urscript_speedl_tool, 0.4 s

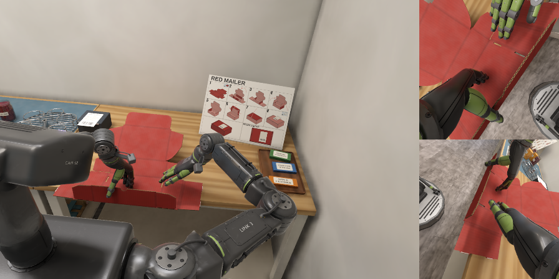R -33 712 707, 14 99 -3, -95 15 26, 26, tips 56 104 74, 26 143 97, 5 146 109, -18 146 97, -40 121 88. L -276 728 694, -18 92 -35, -41 -39 -82, 96, tips 16 6 125, 21 -106 124, 4 -104 125, -13 -107 122, -27 -101 104. Base. Camera 1587, 4 57 82, 100 -7 0

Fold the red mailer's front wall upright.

speedl(in_tool([-0.129, -0.125, 0.090, -0.32, 0.02, 0.19]), a=5) # right
rq_move(179) # right
set_thumb([0.000, 0.000, 0.000]) # right
set_index([0.000, 0.000, 0.000]) # right
set_middle([-0.001, 0.008, -0.010]) # right
set_ring([0.000, 0.000, 0.000]) # right
set_little([0.000, 0.000, 0.000]) # right
speedl(in_tool([0.001, 0.000, 0.000, 0.00, 0.00, 0.00]), a=5) # left
rq_move(6) # left
set_thumb([0.000, 0.007, 0.000]) # left
set_index([0.000, 0.000, 0.000]) # left
set_middle([0.001, -0.006, 0.000]) # left
set_ring([0.000, 0.000, 0.000]) # left
set_little([0.000, 0.000, 0.000]) # left
set_base([0.000, 0.000, 0.000])
